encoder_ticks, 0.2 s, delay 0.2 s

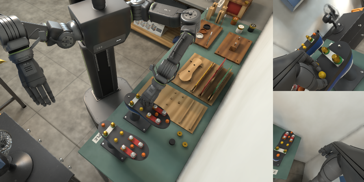R joints 6 122 24 101 -65 75 -158, 434 -368 476, 0 0 -100, 100 0 0, 81, tips 13 -10 103, 18 89 104, 3 90 105, -11 90 102, -24 88 86. L joints 102 29 -105 95 112 -45 -20, 512 -10 195, 0 0 -100, -21 98 0, 12, tips 13 -22 105, 13 -57 105, 6 -37 60, -8 -35 53, -18 -32 48. Torso joints 664. Base. Camera 891 -315 1015, -47 30 -83, 52 85 2
2117,3437,2322,3192,1314,2905,255,81,13,-10,103,18,89,104,3,90,105,-11,90,102,-24,88,86,3210,2376,856,3125,3319,1537,1824,12,13,-22,105,13,-57,105,6,-37,60,-8,-35,53,-18,-32,48,664,0,0,2048

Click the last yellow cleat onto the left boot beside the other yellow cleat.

2117,3437,2322,3192,1314,2905,255,81,13,-10,103,18,89,104,3,90,105,-11,90,102,-24,88,86,3222,2374,869,3122,3328,1519,1827,0,12,-31,105,13,-49,106,5,-37,62,-8,-34,56,-18,-32,50,664,0,0,2048
